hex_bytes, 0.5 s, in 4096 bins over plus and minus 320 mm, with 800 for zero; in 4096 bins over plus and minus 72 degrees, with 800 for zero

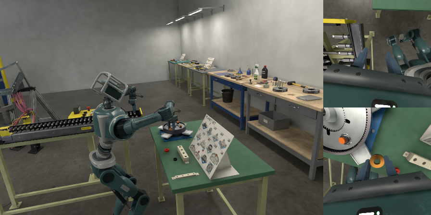R 28 692 1657, -1 100 0, 71 1 -70, 37. L -308 617 1985, 1 100 -1, -2 0 -100, 50. Base. Camera 819, -2 29 96, 100 8 0

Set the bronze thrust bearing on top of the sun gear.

A6665271B8007F17B0FFF8008008008008008008B0800800800
